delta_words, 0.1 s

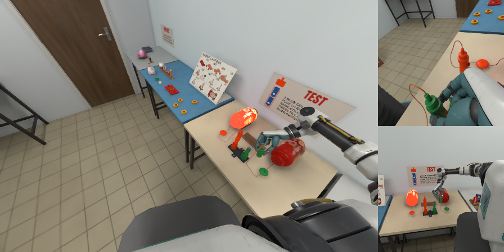R 348 542 311, -45 68 -58, -69 14 71, 9, tips 15 29 124, 15 61 125, 7 45 63, -10 43 56, -22 42 51. Base. Camera 691, 0 76 66, 100 0 0

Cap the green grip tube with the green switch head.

R left 12 up 9 away 14 tipaway 7 cw 4 tipleft 10 close 9t502520494i503481493m500499500r500499500l500500500
